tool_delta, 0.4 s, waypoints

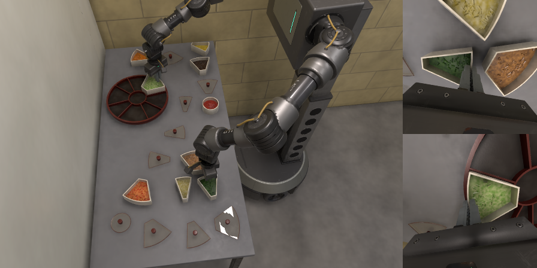R -225 1204 1115, 0 100 0, -69 0 -72, 3. L 19 1217 579, 0 100 0, -26 0 97, 3. Base. Camera 1257, 0 84 54, 100 0 0

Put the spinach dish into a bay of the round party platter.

R500500500500500500519 L501500497500500500498
